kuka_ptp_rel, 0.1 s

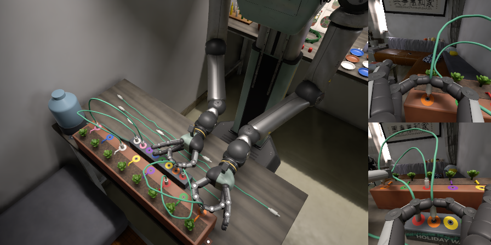R joints 6 -4 -39 67 31 11 98, 644 15 90, 99 15 -4, 15 -99 1, 0, tips 0 -5 128, 23 104 128, 0 14 130, -23 103 129. L joints 9 3 -21 75 25 2 99, 721 183 137, 100 8 -5, 8 -100 0, 0, tips 0 10 128, 23 -81 144, 0 -7 131, -23 -81 143. Torso joints 810. Base. Camera 967 321 855, -49 -41 -76, -64 77 0

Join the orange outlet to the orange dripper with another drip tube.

R: PTP_REL {A1 0.23, A2 -0.20, A3 0.16, A4 -0.81, A5 -0.08, A6 0.48, A7 0.21}
R: GRIP(0.0)
L: PTP_REL {A1 0.17, A2 -0.11, A3 0.04, A4 -0.64, A5 -0.04, A6 0.32, A7 0.01}
L: SET_thumb({thumb_x 0.0, thumb_y -0.2, thumb_z -1.0})
L: SET_middle({middle_x 0.0, middle_y 0.9, middle_z -1.5})
